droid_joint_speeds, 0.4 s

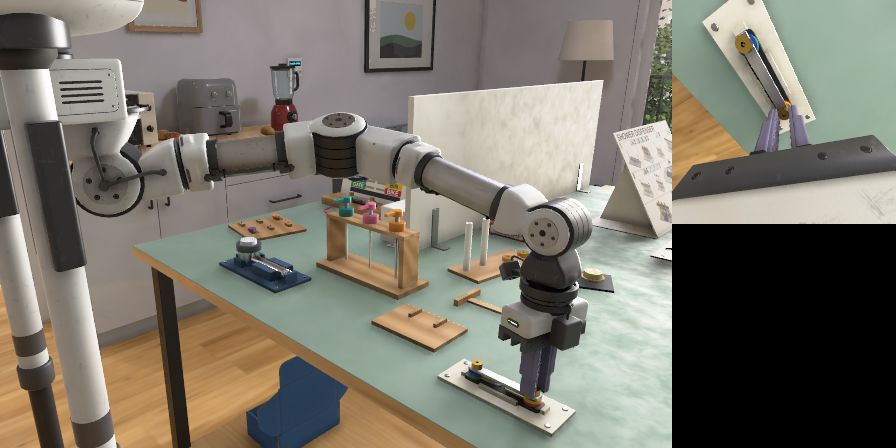R joints 29 98 107 64 75 79 -166, 567 -554 891, -1 1 -100, 97 -24 -1, 15. Torso joints 661. Base. Camera -53 -832 1317, 65 70 -30, 73 -68 -1

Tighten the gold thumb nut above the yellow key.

[-0.02, -0.05, -0.09, 0.01, 0.10, 0.05, 1.61, 1.00, 0.000, 0.000, 0.000, 0.000]
